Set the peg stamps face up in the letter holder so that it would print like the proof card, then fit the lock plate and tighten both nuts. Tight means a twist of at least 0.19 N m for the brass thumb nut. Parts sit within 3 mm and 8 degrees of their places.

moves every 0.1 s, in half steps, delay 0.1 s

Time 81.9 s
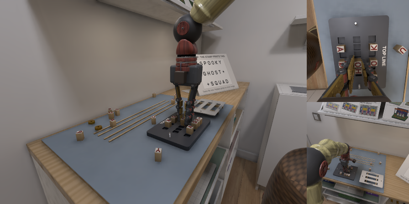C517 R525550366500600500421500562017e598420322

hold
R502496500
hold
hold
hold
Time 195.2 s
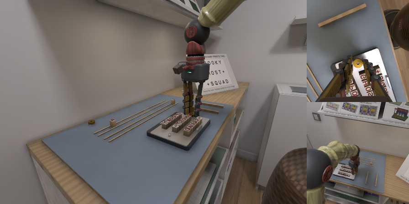C517 R536549382500600500578500437028e601420325

R504498500500424500500
R502496498500482500500
R502496498500540500500
R502496500500586502500
R502496500500608502500
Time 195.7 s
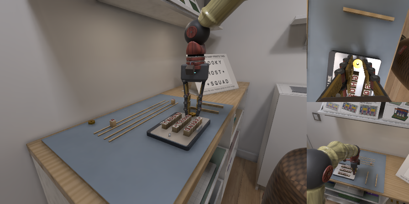C517 R537549382500600500579500439024e601420325

R502496500500618500500
R502496500502618500500
R502496500502618500500
R502496500502616502510
R502496500502604502504
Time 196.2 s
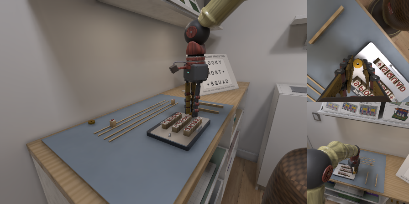C517 R536549381500600500489500401023e601420325

R502496500502578500500
R502496500500520500500
R502496500500460500500
R502496500500414500500
R504498498500390500500
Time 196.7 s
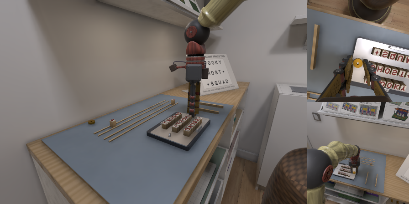C517 R536549382500600500477500403028e601420325

R504498498500382500500
R504498500500382500500
R502496500500382500500
R502498500498384500487
R504498500498396500500
